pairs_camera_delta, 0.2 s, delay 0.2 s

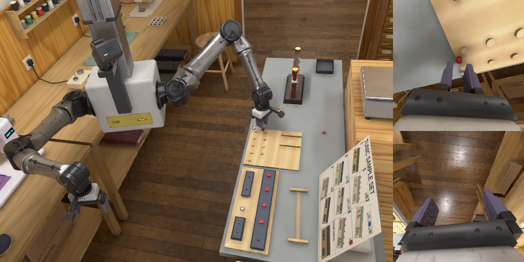R -377 275 1280, 12 74 66, -99 10 8, 94. L 328 -39 1779, 12 74 66, -71 53 -46, 24. Base. Camera 1243, -12 -74 -66

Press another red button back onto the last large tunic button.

R: position x=+0 y=+0 z=+0 | L: position x=+1 y=+3 z=+2 rotation rx=+0.1 ry=+0.0 rz=+0.0 | base forward=+0 left=+0 turn_left=+0.0
